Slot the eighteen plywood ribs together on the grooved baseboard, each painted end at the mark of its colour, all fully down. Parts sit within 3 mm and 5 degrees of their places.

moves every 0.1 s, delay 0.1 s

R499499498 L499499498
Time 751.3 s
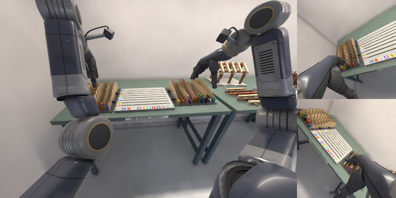C531 R560536357500600500461500592096t515488623i521606624m504606625r487607622l472604602e600550306 L440534356500600500539500408096t515512623i521394624m504394625r487393622l472396602e462546290 E477531

R499498498 L499498498
R499494499e500496501 L499495498e500495500
R500490499e500491500 L499490498e500491500
R500486498e500487500 L500486498e500486500
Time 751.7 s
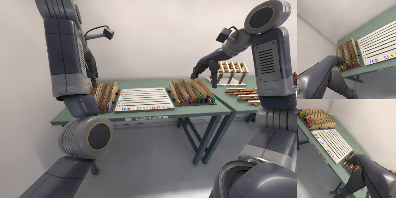C531 R560536357500600500461500592096t515488623i521606624m504606625r487607622l472604602e600551306 L440534355500600500539500408096t515512623i521394624m504394625r487393622l472396602e462547290 E477531

R499482498e499483501 L500482498e499482500
R499477498e498479501 L499477499e498478500
R499473499e498476501 L499474499e498474499
R499476499e499478501 L499477498e499477499
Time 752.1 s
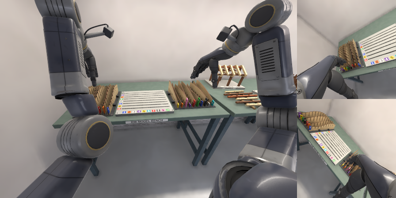C531 R560535357500600500461500592096t515488623i521606624m504606625r487607622l472604602e599550306 L440533355500600500539500408096t515512623i521394624m504394625r487393622l472396602e461546290 E477531

R499479498e500481501 L500480498e499481500
R500480498e500482500 L500480499e500481501
R500478498e500479500 L499478499e500478500
R500477498e500479500 L499478498e500478500
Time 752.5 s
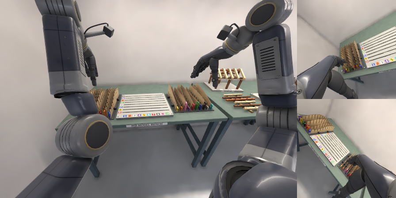C531 R560535357500600500461500592096t515488623i521606624m504606625r487607622l472604602e599550306 L440533356500600500539500408096t515512623i521394624m504394625r487393622l472396602e461546290 E477531

R499477498e499479501 L499478498e499478500
R499479499e499480501 L499479498e499480500
R499481499e500481500 L499480498e500481500
R499479498e500480500 L500479498e500480500
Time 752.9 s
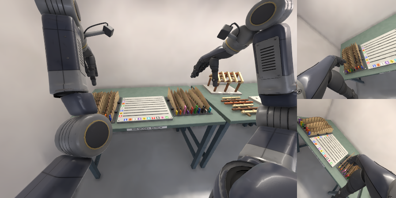C531 R560534357500600500461500592096t515488623i521606624m504606625r487607622l472604602e599550306 L440532356500600500539500408096t515512623i521394624m504394625r487393622l472396602e461545290 E477531

R500479498e500480501 L500480498e500480500
R500478498e499480501 L499479498e500479500
R499479498e500481501 L499480498e500480500
R499479498e500480501 L499479498e499480500
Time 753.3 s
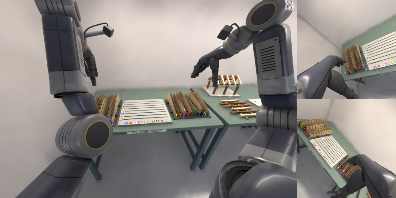C531 R560535357500600500461500592096t515488623i521606624m504606625r487607622l472604602e599549306 L440533355500600500539500408096t515512623i521394624m504394625r487393622l472396602e461544290 E477531

R499479499e500480500 L500479498e499479500
R499480499e500481500 L499480498e499480500
R499480498e500482501 L499481498e500481500
R499479498e499481501 L499479498e500480500
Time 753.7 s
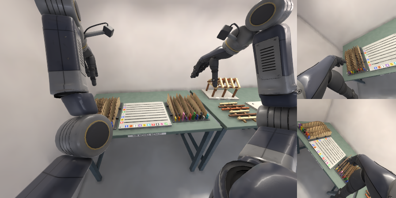C531 R560535357500600500461500592096t515488623i521606624m504606625r487607622l472604602e599550306 L440533355500600500539500408096t515512623i521394624m504394625r487393622l472396602e461545290 E477531

R499478498e499480501 L500478498e499479500
R500479498e500480500 L500479498e499480500
R500479498e500481500 L499480498e500480500
R499479498e500480501 L499480498e500480500
